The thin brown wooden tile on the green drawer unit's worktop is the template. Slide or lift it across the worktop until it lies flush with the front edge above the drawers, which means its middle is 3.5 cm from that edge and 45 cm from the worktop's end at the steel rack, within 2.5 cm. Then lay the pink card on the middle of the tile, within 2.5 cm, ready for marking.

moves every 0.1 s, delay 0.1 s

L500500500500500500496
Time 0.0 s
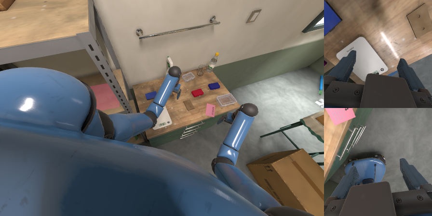C561 R611683320500600500590500457094e571646254 L517674377500600500590500457094e479640312

L511500500500499500500
L528500501500496500500
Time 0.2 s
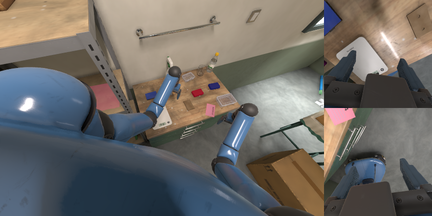C561 R611683320500600500590500457094e571646254 L518674377500600500591500458094e480640312

L544501501500490500500
L555504502500481500500
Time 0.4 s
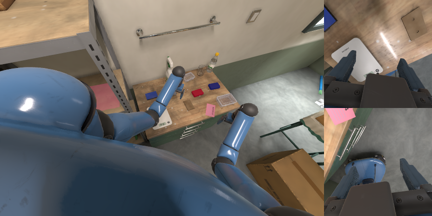C561 R611683320500600500590500457094e572646254 L526674378500600500592500462091e483638313

L556507502501473500500
L552509501501467499500
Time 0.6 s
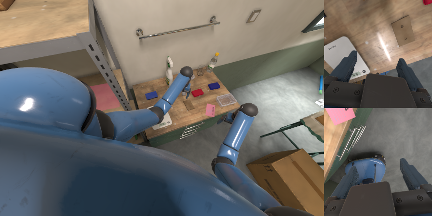C561 R611683320500600500590500457094e571646254 L538676378499600500597501478090e489634316

L547514501500465499500
L544521502500465499500
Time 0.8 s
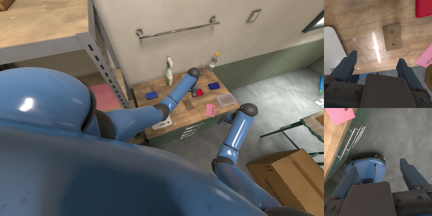C561 R611683320500600500590500457094e571646254 L549678379499600500600501503090e495629318

L534526501501475499500
L520529501501489499500
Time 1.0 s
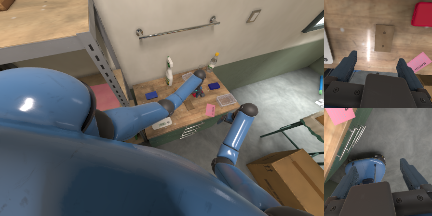C561 R611683320500600500590500457094e571646254 L558683379499600500596501528090e502623321

L509522501
L502509500
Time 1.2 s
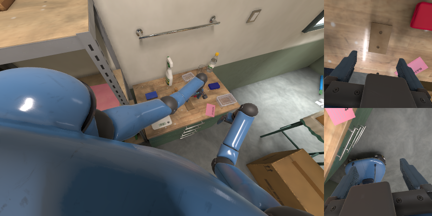C561 R611683320500600500590500457094e571646254 L561690379499600500595501533090e506618322

L500502500
hold
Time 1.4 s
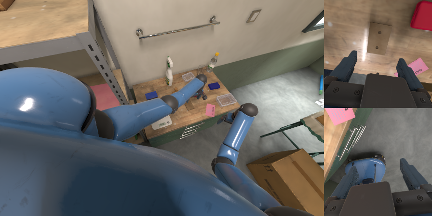C561 R611683320500600500590500457094e571646254 L562691379500600500595500532090e507617323

hold
hold
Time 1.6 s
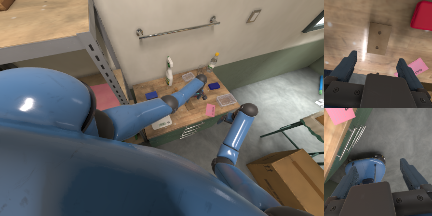C561 R611683320500600500590500457094e571646254 L562691379500600500595500532090e507617323

R500502500 L500502500
R500509500e500509500 L499509500e500509500
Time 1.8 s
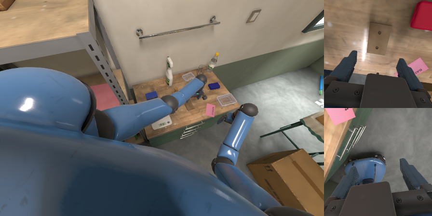C561 R611683320500600500590500457094e571646254 L562691379500600500595500532090e507617323

R500517499e500518500 L499517500e500518500
R500523499e500522499 L500523500e501520501
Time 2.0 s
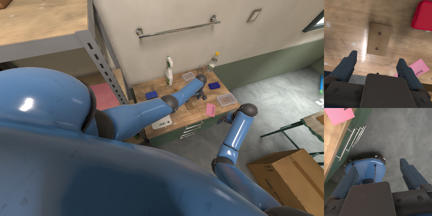C561 R611684320500600500590500457094e571645254 L562691379500600500595500532090e507616323

R500525500e499521499 L501525500e502518501
R500523500e500520500 L500523500e501519501
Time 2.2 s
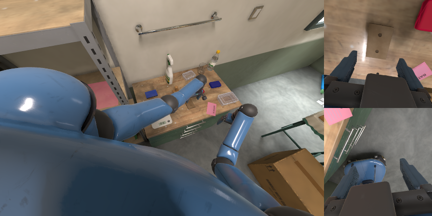C561 R611685320500600500590500457094e571645254 L562692379500600500595500532090e507616323

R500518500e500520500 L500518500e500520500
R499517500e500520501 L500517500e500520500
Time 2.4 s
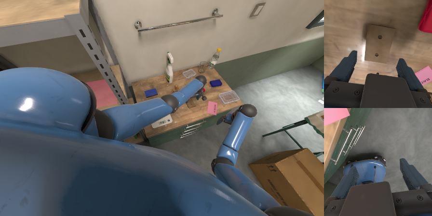C561 R611685320500600500590500457094e571647253 L562693379500600500595500532090e507616323

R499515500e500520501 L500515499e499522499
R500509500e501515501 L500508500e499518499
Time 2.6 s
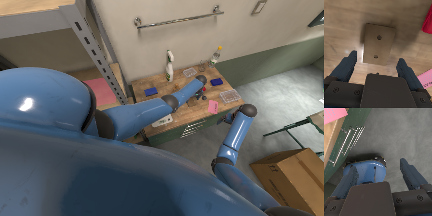C561 R611685320500600500590500457094e571646254 L562692379500600500595500532090e507615323

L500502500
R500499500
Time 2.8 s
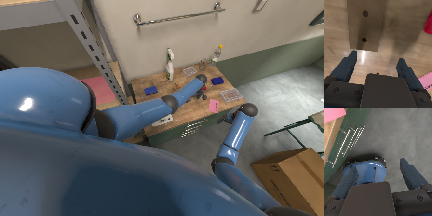C561 R611683320500600500590500457094e571646254 L562690379500600500595500532090e507617323

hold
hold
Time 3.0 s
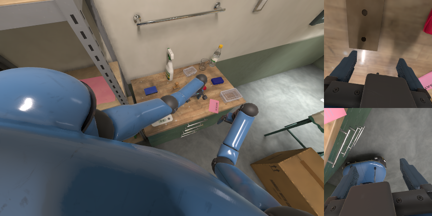C561 R611683320500600500590500457094e571646254 L562691379500600500595500532090e507617323

L491500506500499500500
L482501514499498500500
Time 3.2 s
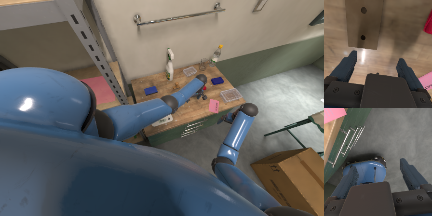C561 R611683320500600500590500457094e571646254 L562691379500600500595500532090e507617323

L475503519499497500500
L474504520500497500500
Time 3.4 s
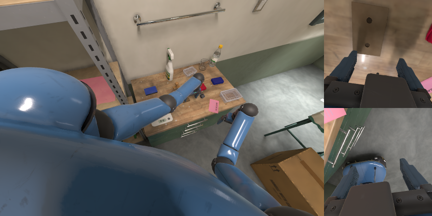C561 R611683320500600500590500457094e571646254 L557691383500600500594500534090e505618324

L476507517
L482509514500499500500
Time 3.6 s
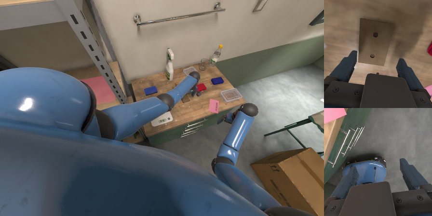C561 R611683320500600500590500457094e571646254 L551692387500600500593500536090e502618326

L491512507500499500500
L497513502
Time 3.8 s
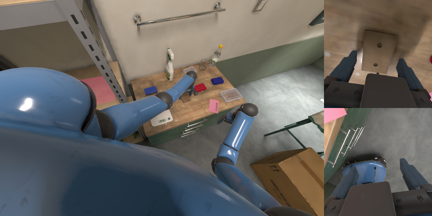C561 R611683320500600500590500457094e571646254 L548695390500600499593500537090e500617328

L500508500
hold
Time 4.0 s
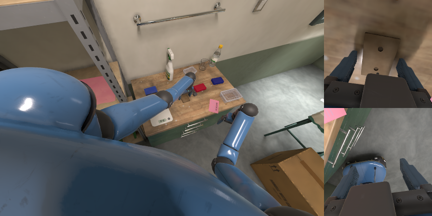C561 R611683320500600500590500457094e571646254 L547698390500600499593500537090e500616329

hold
L500500499500500500471
hold
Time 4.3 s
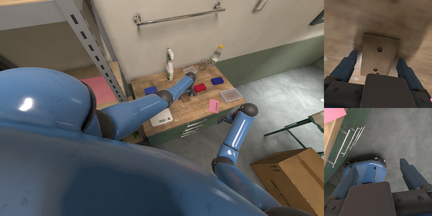C561 R611683320500600500590500457094e571646254 L547697390500600500593500537090e501615330

hold
hold
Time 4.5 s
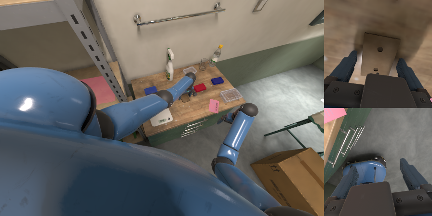C561 R611683320500600500590500457094e571646254 L547698390500600499593500537084e501615330

hold
hold
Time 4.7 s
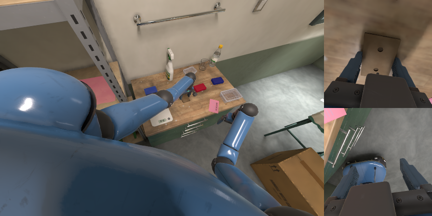C561 R611683320500600500590500457094e571646254 L547698390500600499593500537068e501615330

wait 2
L505490492500507500500
L511481482500516500500
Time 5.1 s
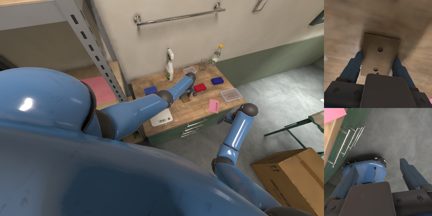C561 R611683320500600500590500457094e571646254 L547698390500600499593500537067e501615330

L514483475500525500500
L516488471500532500500
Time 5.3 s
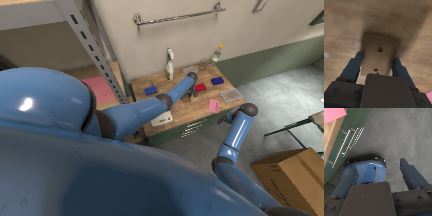C561 R611683320500600500590500457094e571646254 L550694386500600500597500526067e500620325

L517493471500535500500
L516496472500535500500
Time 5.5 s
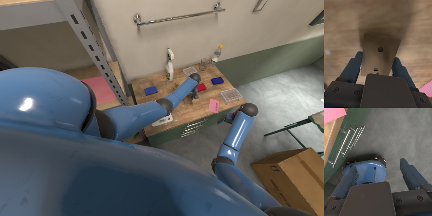C561 R611683320500600500590500457094e571646254 L553691380500600500600500502067e500624321

L516498473500535500500
L516499473500535500500
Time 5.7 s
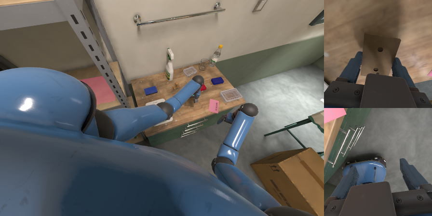C561 R611683320500600500590500457094e571646254 L557690374500600500597500476067e501626317

L517500473500535500500
L516501472500536500500
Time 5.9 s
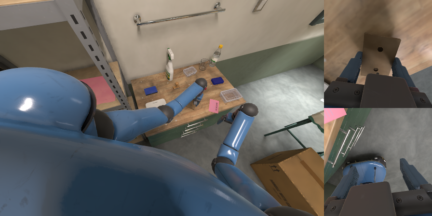C561 R611683320500600500590500457094e571646254 L561690368500600500587500451067e502628314

L516503471500535500500
L517505472500534500500
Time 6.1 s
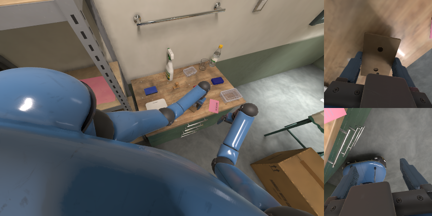C561 R611683320500600500590500457094e571646254 L564690362500600500570500429067e503629311

L514509476499526500500
L511511481499517500500
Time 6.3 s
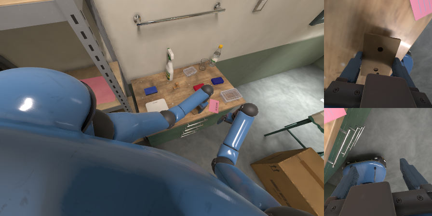C561 R611683320500600500590500457094e571646254 L568691356500600500549500413067e504630308

L506508489500509500500
hold
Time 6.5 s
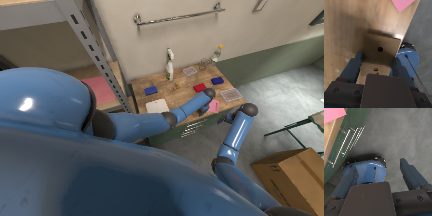C561 R611683320500600500590500457094e571646254 L571694352500600499537500407067e506630306

hold
L500499500
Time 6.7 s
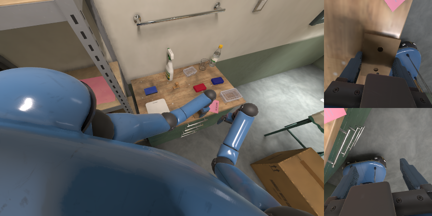C561 R611683320500600500590500457094e571646254 L571695351500600500534500406067e506630305

L500500500
L500504499
L499507499
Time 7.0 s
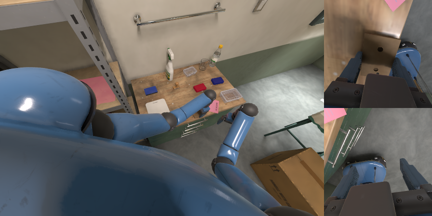C561 R611683320500600500590500457094e571646254 L571695351500600500534500406067e506630305

L499507499
L499505500
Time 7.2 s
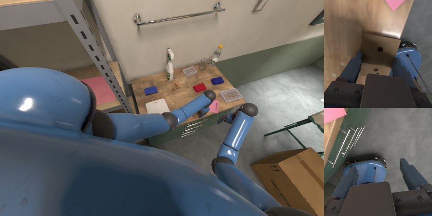C561 R611683320500600500590500457094e571646254 L571696350500600500534500406067e506630305

hold
L500500500
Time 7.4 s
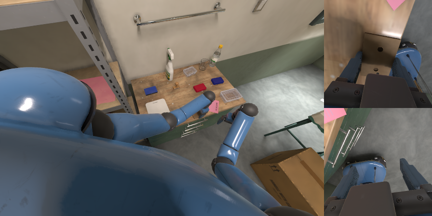C561 R611683320500600500590500457094e571646254 L571698350500600500535500406067e506630305

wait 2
L500500499500500500517
hold
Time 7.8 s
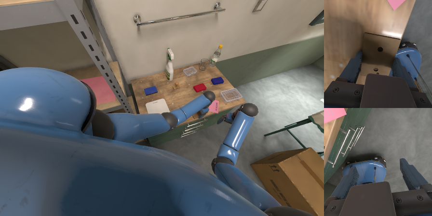C561 R611683320500600500590500457094e571646254 L571698351500600500535500406067e506630305

hold
L500500500
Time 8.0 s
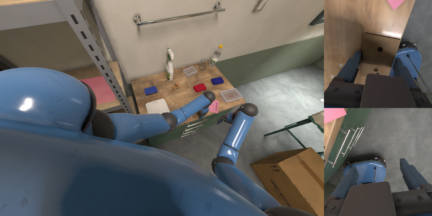C561 R611683320500600500590500457094e571646254 L571698350500600500535500406081e506630305

hold
hold
hold
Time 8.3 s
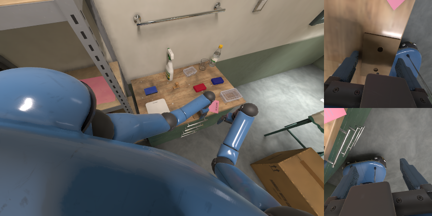C561 R611683320500600500590500457094e571646254 L571698350500600500535500406084e506630305

hold
R499499515500500500492 L493483504500500500510
R498499531500499500500 L483467509
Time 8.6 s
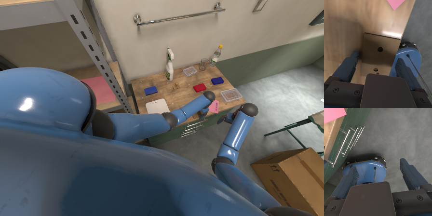C561 R611683321500600500590500457094e571646254 L570697351499600500535500406084e506630305

R496499543500498500500 L466468517
R496501549500497500500 L451477523
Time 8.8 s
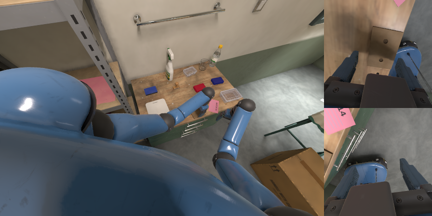C561 R611683329500600500591500458094e572644259 L566689353500600500534500406084e503632305

R496502552500496500500 L444486527
R496504551501494500500 L442493528
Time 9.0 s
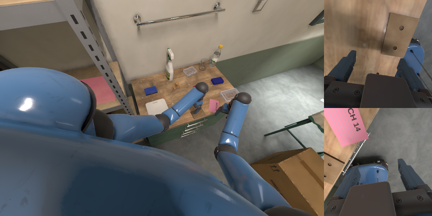C561 R610684340500600499592500460086e575640267 L554684358500600500535500406094e497636306

R497508548501493500500 L443498527
R497513544501494500500 L446501526
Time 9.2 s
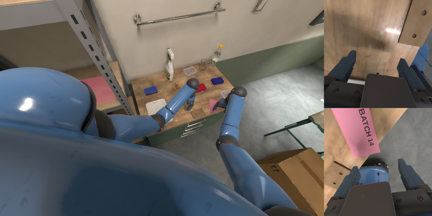C561 R609685351500600499594500465086e577634276 L542683364500600500535500406094e490639306

R498517534501496499500 L454502522
R499519521 L463503517500500500500
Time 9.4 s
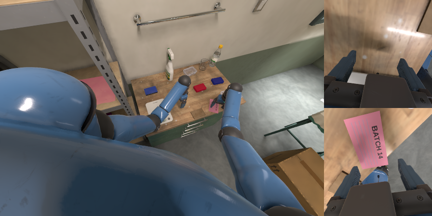C561 R608688360500600499595500469086e578626285 L530684370500600500535500406094e485641307

R499514510501499500500 L478502510
L492500503
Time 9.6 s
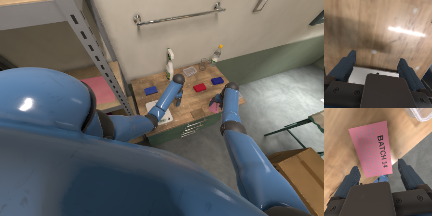C561 R608692363500600499595500469086e579620290 L525684373500600500534499406094e481642308

hold
R501500499
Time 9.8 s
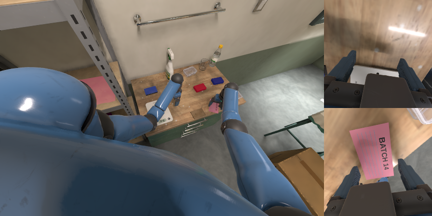C561 R608693364500600500595500470086e579619291 L522684374500600500534499406094e480642308

hold
hold
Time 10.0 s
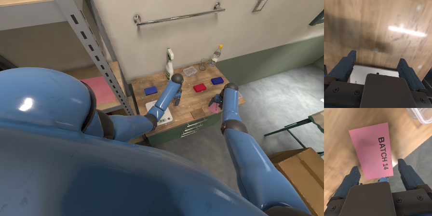C561 R608693364500600500595500470086e579619291 L522684374500600500534500406094e480642308

R499505502
R498510504
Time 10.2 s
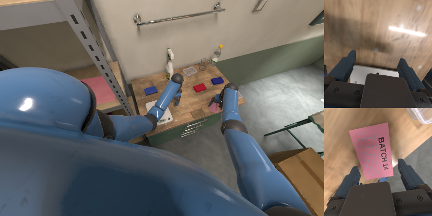C561 R608693364500600500595500470086e579619291 L522684374500600500534500406094e480642308

R498512504
R499511501
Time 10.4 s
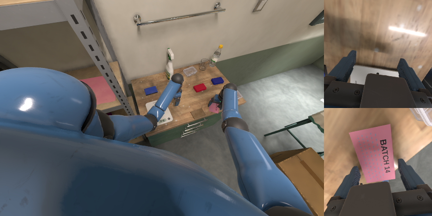C561 R607696365500600500595500470086e580616293 L522684374500600500534500406094e480642308

R500506500
R500503500500500500487
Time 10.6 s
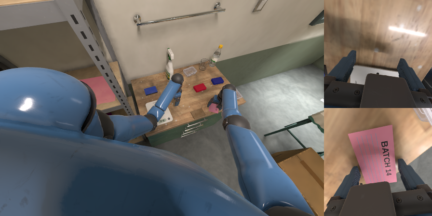C561 R607698366500600500595500470086e580614295 L523684374500600500534500406094e480642308

hold
hold
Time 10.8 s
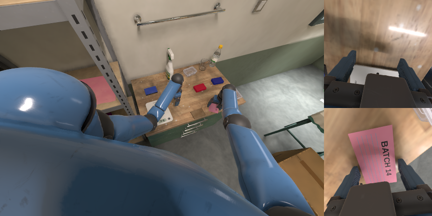C561 R607698366500600500595500470086e581613296 L523684374500600500534500406094e480642309

hold
hold
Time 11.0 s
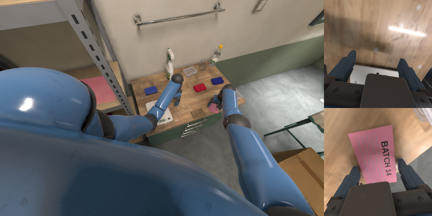C561 R607698366500600500595500470083e581613296 L523684374500600500534500406094e480642308

R500503499
hold
hold
